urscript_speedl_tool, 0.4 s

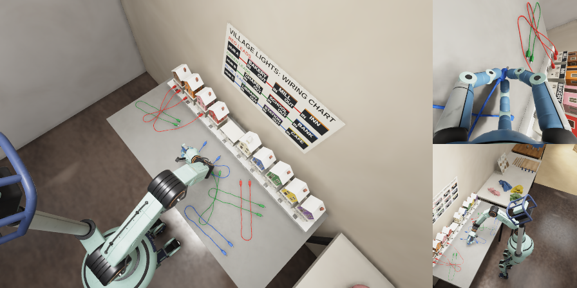R -123 1197 421, -49 60 63, 49 -41 77, 13, tips 0 -15 145, 11 6 145, -13 8 145. Base. Camera 1247, 5 93 35, 100 -5 0

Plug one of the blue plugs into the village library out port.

speedl(in_tool([0.003, 0.002, -0.003, 0.00, 0.00, 0.00]), a=5)
rq_move(255)
set_thumb([0.000, 0.003, 0.001])
set_index([-0.003, 0.000, 0.000])
set_middle([0.004, -0.003, -0.002])
set_base([0.000, 0.000, 0.000])
